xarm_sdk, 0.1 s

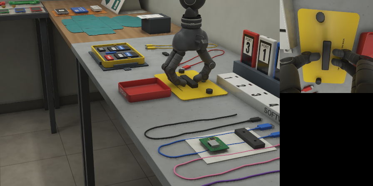R 438 -838 856, -1 0 -100, -71 71 1, 31, tips 0 -28 158, 15 26 159, -15 25 159. Base. Camera -637 -1195 1278, 83 41 -37, 44 -90 -1
arm.set_servo_cartesian([438.3, -837.8, 856.4, 179.7, -0.2, -134.8])
arm.set_gripper_position(173)
arm.move_thumb(0.0, -28.0, 157.7)
arm.move_index(15.2, 25.6, 159.3)
arm.move_middle(-15.2, 25.3, 159.2)
base.move(0.0, 0.0, 0.0)

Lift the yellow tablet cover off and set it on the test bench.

arm.set_servo_cartesian([437.9, -837.1, 855.5, 179.6, -0.2, -134.8])
arm.set_gripper_position(378)
arm.move_thumb(0.0, -46.2, 163.9)
arm.move_index(15.2, 45.8, 164.5)
arm.move_middle(-15.2, 46.1, 164.5)
